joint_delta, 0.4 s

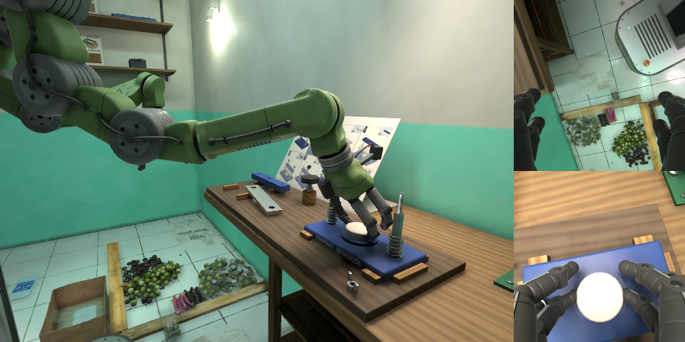R joints 48 3 45 55 165 91 -141, 505 -594 70, 46 -21 -87, -41 -91 0, 44, tips 18 -30 147, 18 30 146, -18 32 147, -18 -32 147. L joints -19 -45 83 75 135 139 117, 382 59 114, 3 -16 -99, -85 52 -11, 126, tips 18 74 147, 18 -74 147, -18 -74 147, -18 74 147. Torso joints 718. Base. Camera -7 -824 304, 66 71 -23, 73 -68 0

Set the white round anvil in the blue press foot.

R500506486504500498501519t500491500i500510500m500491497r500508498 L500502500498499501500500 B500500500
